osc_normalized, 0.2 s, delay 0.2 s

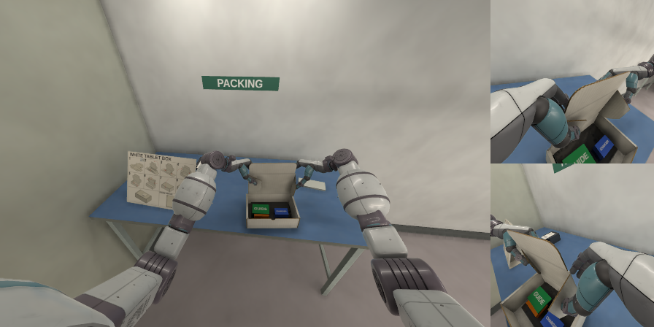R 809 -30 990, -40 50 -77, 79 61 -2, 61, tips 21 17 154, 30 98 154, 6 98 155. L 756 154 996, -7 -68 -73, -99 10 0, 14, tips 22 -36 152, 30 -73 154, 6 -69 153. Base. Head 17 36. Camera 129 24 1552, 78 23 -58, 29 -96 0

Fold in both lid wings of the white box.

[0.000, 0.000, 0.000, 0.000, 0.000, 0.000, 0.02, 0.000, 0.000, 0.000, 0.000, 0.000, 0.000, 0.000, 0.000, 0.000, -0.017, 0.018, 0.005, 0.032, -0.004, -0.103, 0.54, -0.004, 0.023, 0.000, -0.005, -0.040, 0.001, 0.000, -0.036, 0.005, 0.000, 0.000, 0.000, 0.000, 0.000]
